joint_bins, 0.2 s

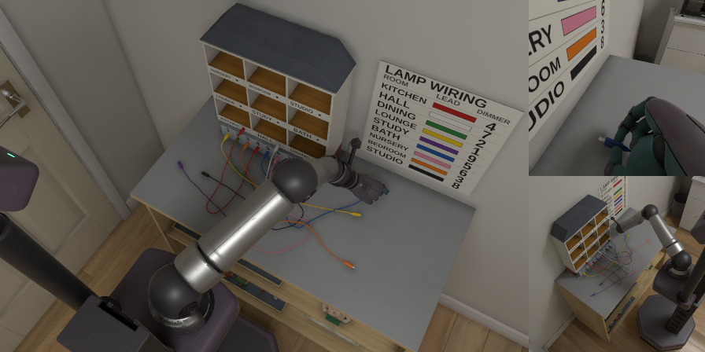R joints 22 70 17 73 82 -42 -15, 704 -232 26, 50 -2 -87, -5 -100 0, 0, tips 18 35 105, 19 56 107, 7 45 63, -10 43 56, -22 41 51. Torso joints 734. Base. Camera -88 -370 1327, 43 30 -85, 51 -86 -5

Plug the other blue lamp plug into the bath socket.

129 123 128 135 127 128 131 0 128 128 128 128 128 128 128 128 128 128 128 128 128 128 128 128 128 128 128
